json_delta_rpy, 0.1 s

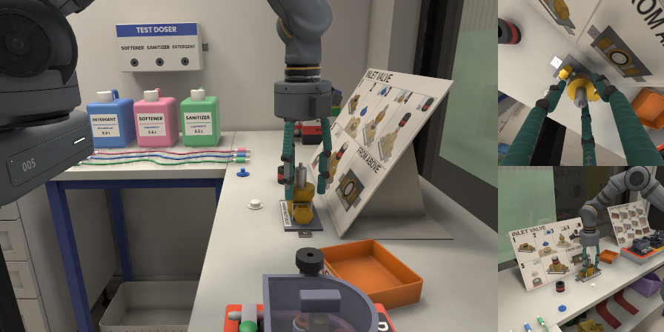R 537 180 63, 1 -1 -100, 99 -13 1, 64. Camera 464 -437 311, -4 95 -32, 100 3 -2

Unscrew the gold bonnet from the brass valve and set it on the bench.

{"arm": {"rotation": {"roll": 0.0, "pitch": 0.1, "yaw": -1.4}, "grip": 0.18}}
